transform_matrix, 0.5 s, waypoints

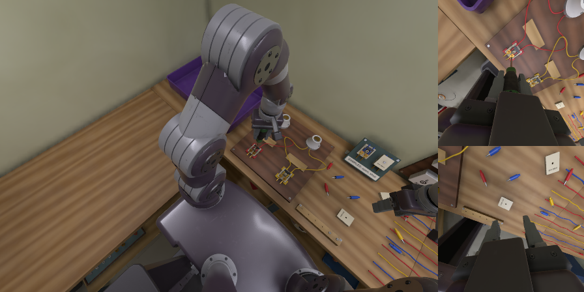R 422 -250 172, 1 -1 -100, 59 -81 1, 52. L 356 195 170, -1 0 -100, 67 -74 0, 30. Base. Camera -12 46 749, 34 34 -88, 71 -70 0
right matrix: 0.810 0.587 0.007 0.422 0.587 -0.810 -0.005 -0.250 0.003 0.009 -1.000 0.172; gripper: 0.052
left matrix: 0.743 0.669 -0.005 0.356 0.669 -0.743 -0.002 0.195 -0.005 -0.002 -1.000 0.170; gripper: 0.030
base: 0.000 0.000 0.000

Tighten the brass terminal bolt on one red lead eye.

right matrix: 0.810 0.587 0.007 0.422 0.587 -0.810 -0.005 -0.250 0.003 0.008 -1.000 0.172
left matrix: -0.274 0.962 0.004 0.358 0.962 0.274 -0.007 0.193 -0.008 0.002 -1.000 0.170; gripper: 0.021
